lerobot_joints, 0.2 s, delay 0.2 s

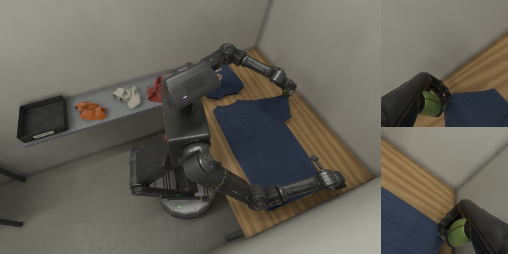R joints 49 22 -15 65 29 -67 -2, 681 -299 59, 11 1 -99, 99 9 11, 0, tips 14 35 124, 21 48 125, 2 47 126, -13 47 122, -28 49 109. L joints 92 36 -96 81 52 -65 69, 658 204 143, 12 3 -99, -97 -21 -12, 0, tips 16 -48 120, 24 -57 125, 4 -55 124, -12 -51 122, -28 -53 110. Torso joints 362. Base. Camera -31 -481 1042, 8 53 -84, 99 -17 -1
{"right_j1.pos": 48.6, "right_j2.pos": 22.0, "right_j3.pos": -14.5, "right_j4.pos": 65.5, "right_j5.pos": 28.7, "right_j6.pos": -67.2, "right_j7.pos": -2.0, "right_grip.pos": 0, "right_thumb_x.pos": 14.1, "right_thumb_y.pos": 35.0, "right_thumb_z.pos": 124.0, "right_index_x.pos": 21.1, "right_index_y.pos": 48.4, "right_index_z.pos": 125.0, "right_middle_x.pos": 2.2, "right_middle_y.pos": 47.1, "right_middle_z.pos": 125.7, "right_ring_x.pos": -12.5, "right_ring_y.pos": 46.6, "right_ring_z.pos": 121.8, "right_little_x.pos": -28.0, "right_little_y.pos": 49.3, "right_little_z.pos": 109.2, "left_j1.pos": 91.9, "left_j2.pos": 35.5, "left_j3.pos": -95.6, "left_j4.pos": 81.5, "left_j5.pos": 51.6, "left_j6.pos": -65.3, "left_j7.pos": 68.6, "left_grip.pos": 0, "left_thumb_x.pos": 16.3, "left_thumb_y.pos": -48.3, "left_thumb_z.pos": 120.1, "left_index_x.pos": 24.2, "left_index_y.pos": -56.6, "left_index_z.pos": 125.0, "left_middle_x.pos": 3.9, "left_middle_y.pos": -55.1, "left_middle_z.pos": 124.5, "left_ring_x.pos": -12.3, "left_ring_y.pos": -51.5, "left_ring_z.pos": 122.1, "left_little_x.pos": -27.9, "left_little_y.pos": -53.3, "left_little_z.pos": 109.6, "t1.pos": 361.6, "forward.pos": 0.0, "left.pos": 0.0, "turn_left.pos": 0.0}

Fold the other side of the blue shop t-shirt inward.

{"right_j1.pos": 46.1, "right_j2.pos": 23.0, "right_j3.pos": -13.7, "right_j4.pos": 69.8, "right_j5.pos": 28.8, "right_j6.pos": -67.1, "right_j7.pos": -1.2, "right_grip.pos": 0, "right_thumb_x.pos": 19.2, "right_thumb_y.pos": 70.3, "right_thumb_z.pos": 106.9, "right_index_x.pos": 18.5, "right_index_y.pos": 28.3, "right_index_z.pos": 115.0, "right_middle_x.pos": 5.2, "right_middle_y.pos": 38.0, "right_middle_z.pos": 120.0, "right_ring_x.pos": -12.5, "right_ring_y.pos": 46.6, "right_ring_z.pos": 121.8, "right_little_x.pos": -27.8, "right_little_y.pos": 50.1, "right_little_z.pos": 109.2, "left_j1.pos": 95.1, "left_j2.pos": 39.9, "left_j3.pos": -95.7, "left_j4.pos": 94.4, "left_j5.pos": 50.0, "left_j6.pos": -71.6, "left_j7.pos": 74.8, "left_grip.pos": 0, "left_thumb_x.pos": 19.6, "left_thumb_y.pos": -68.8, "left_thumb_z.pos": 108.3, "left_index_x.pos": 20.1, "left_index_y.pos": -38.8, "left_index_z.pos": 117.0, "left_middle_x.pos": 4.4, "left_middle_y.pos": -47.1, "left_middle_z.pos": 120.5, "left_ring_x.pos": -12.3, "left_ring_y.pos": -51.9, "left_ring_z.pos": 122.1, "left_little_x.pos": -27.9, "left_little_y.pos": -53.2, "left_little_z.pos": 109.6, "t1.pos": 363.9, "forward.pos": 0.0, "left.pos": 0.0, "turn_left.pos": 0.0}
